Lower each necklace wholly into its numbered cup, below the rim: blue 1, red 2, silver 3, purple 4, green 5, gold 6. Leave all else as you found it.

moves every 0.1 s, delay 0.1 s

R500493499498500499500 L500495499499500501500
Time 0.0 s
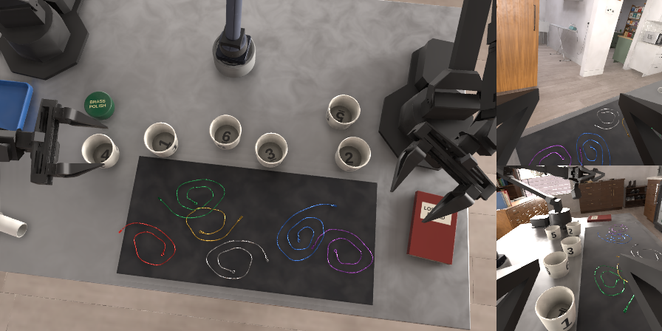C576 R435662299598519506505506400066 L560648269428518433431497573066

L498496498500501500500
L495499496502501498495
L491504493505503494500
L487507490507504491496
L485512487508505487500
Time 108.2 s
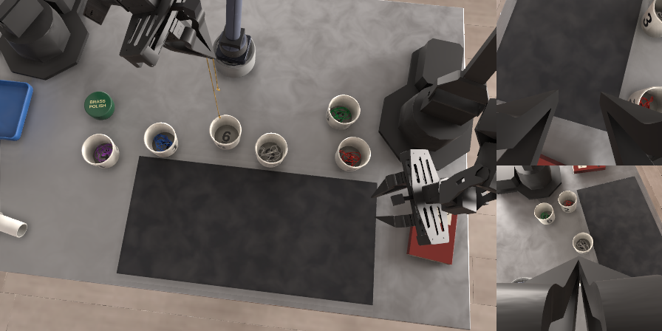C576 R484620315546587481469496405000 L558670271461592495497504600034

hold
hold
R499495502498499497500
R499502502498499498500
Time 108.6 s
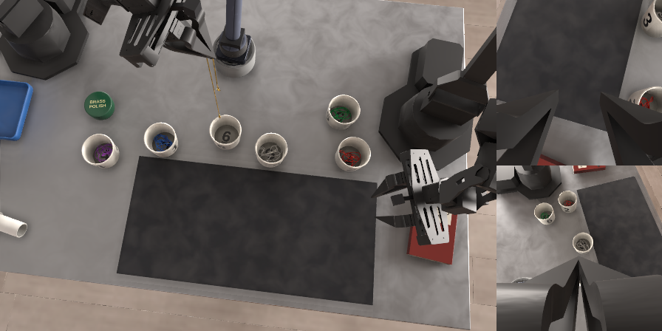C576 R484620315546587481469496405000 L558670271461592495497504600034

R499515502498498499500
R497522503498498499500
R498532503498499499500
R499540502498499500500
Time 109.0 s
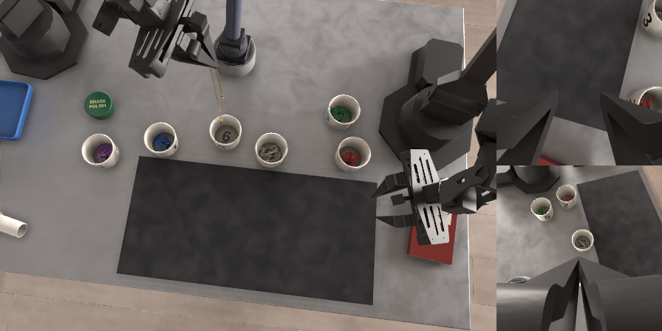C576 R484628314544588482470496405000 L558670271461592495497504600034

R500547501499499501500
R501552501499498502500
R501553501500498502500
R501554501500498503500
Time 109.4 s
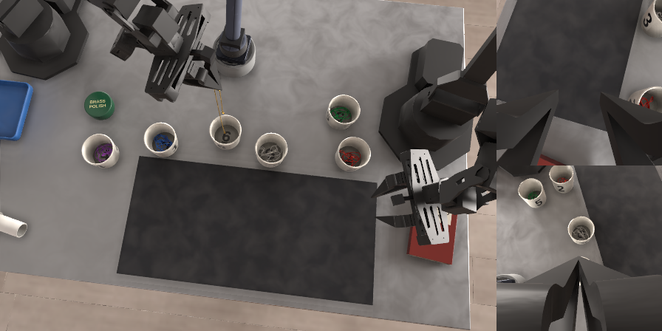C576 R484645314541590483471495405000 L558670271461592495497504600034

R501556501500499503500
R502556502501499503500
R503554503500499502500
R505552504500498502500
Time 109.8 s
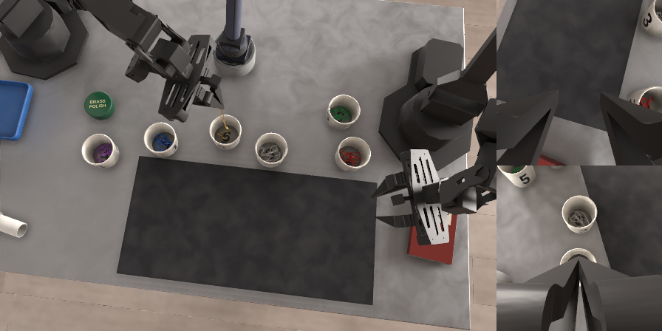C576 R484664314537592484471495404000 L558670271461592495497504600034

R506548505500498501500
R506543505500498501500
R507538503
R508534502500498500500
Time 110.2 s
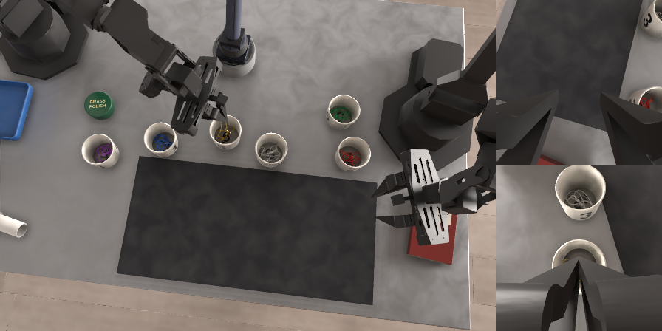C576 R484681314534593486472495404000 L558670271461592495497504600034

R508531501
R508527500
R507521501
R506514501
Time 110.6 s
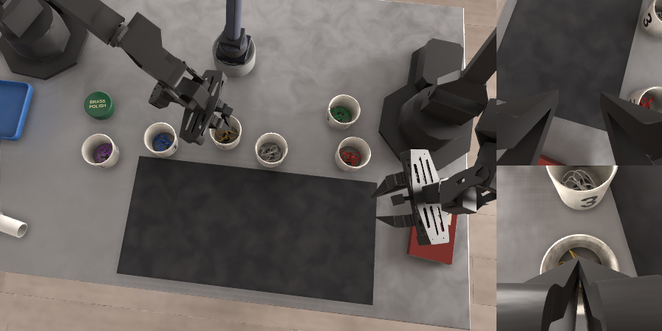C576 R486693314533593487473496404000 L558670271461592495497504600034

R504507502
R504501502
hold
hold
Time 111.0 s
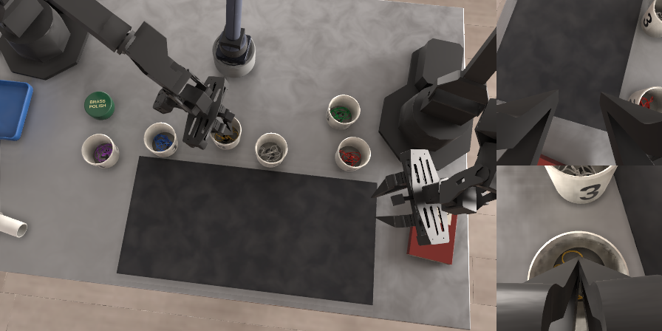C576 R486698314533593487473496404000 L558670271461592495497504600034

R504495502500499499512
hold
hold
hold
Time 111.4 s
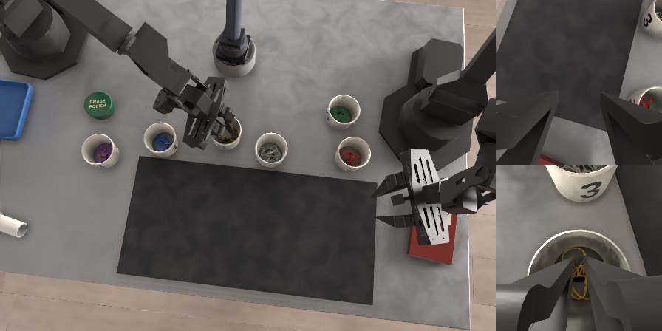C576 R486699314533594487473496404012 L558670271461592495497504600034

hold
hold
R505477499498499497500
R504462499497500496503
